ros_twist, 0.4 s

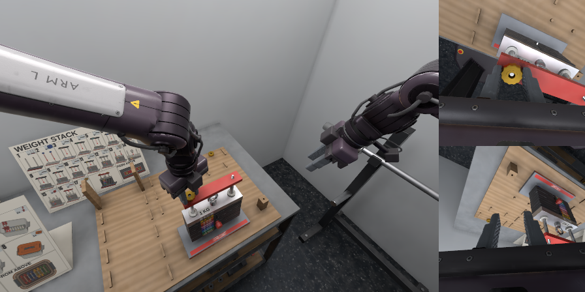R 470 -294 355, 22 33 -92, -87 49 -3, 34. L 420 53 303, 0 0 -100, 69 -72 0, 30. Base. Camera 139 -8 760, 71 -5 -70, -7 -100 0

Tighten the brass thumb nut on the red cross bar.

right_twist: {linear: {x: -0.001, y: 0.000, z: 0.000}, angular: {x: 0.00, y: 0.00, z: 0.00}}
right_gripper: {position: 0.034}
left_twist: {linear: {x: 0.000, y: 0.000, z: 0.000}, angular: {x: 0.00, y: 0.00, z: 0.00}}
left_gripper: {position: 0.042}
cmd_vel: {linear: {x: 0.000, y: 0.000}, angular: {z: 0.000}}
